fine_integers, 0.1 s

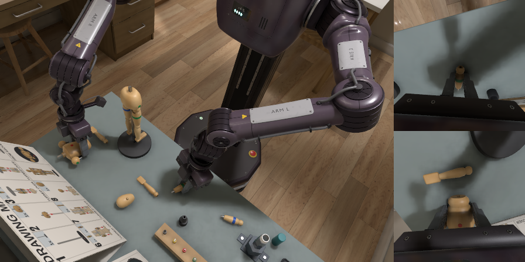R 671 -208 21, 15 14 -98, 16 97 16, 52. L 559 120 16, 26 -9 -96, 35 94 0, 17. Base. Camera 887 284 827, -52 -26 -81, -60 79 13
67058,-20762,2134,2620,29794,2289,5161,55916,11985,1582,5019,28168,-674,1740,0,0,0

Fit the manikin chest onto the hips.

67116,-20772,2916,2620,29784,2285,4167,55935,11970,2287,5010,28149,-682,26,0,1,0
